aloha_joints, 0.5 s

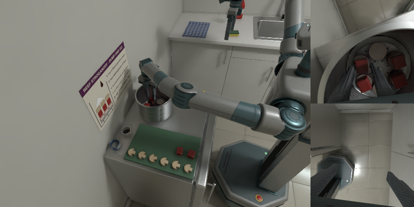R joints -15 131 39 109 -47 92 -140, 450 -355 342, 0 0 -100, 0 -100 0, 128. L joints 101 14 -108 50 -72 85 -60, 790 150 76, 0 0 -100, -100 6 0, 42. Torso joints 621. Base. Camera 283 869 939, 38 -57 -73, -88 -47 -9
[1.759, 0.244, -1.884, 0.874, -1.260, 1.482, -1.041, 0.33, -0.262, 2.284, 0.688, 1.899, -0.819, 1.614, -2.448, 1.00, 0.621, 0.000, 0.000, 0.000]

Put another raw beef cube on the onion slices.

[1.918, 0.299, -1.836, 0.930, -1.213, 1.637, -1.002, 0.33, -0.262, 2.285, 0.689, 1.900, -0.819, 1.614, -2.447, 1.00, 0.621, 0.000, 0.000, 0.000]
